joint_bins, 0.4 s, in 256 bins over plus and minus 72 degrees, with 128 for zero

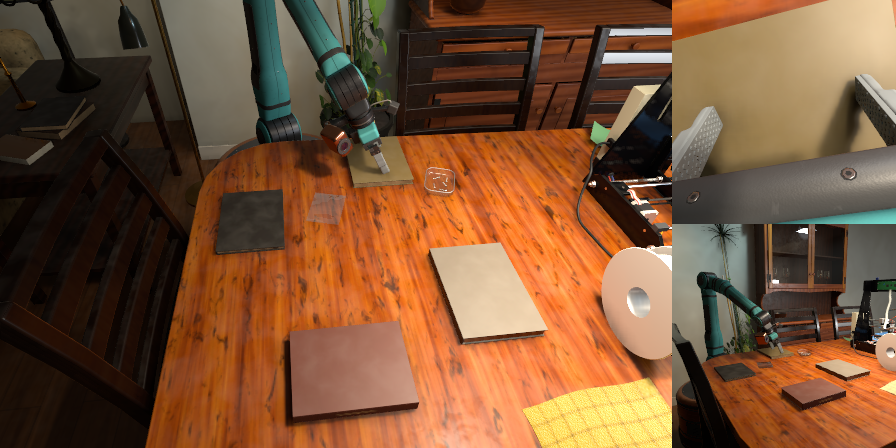R joints -25 -10 130 29 52 99, 460 285 31, 0 43 -90, 100 0 0, 109. Camera 1380 57 680, -71 8 -69, 11 99 0

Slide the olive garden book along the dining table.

120 124 131 127 125 137 255
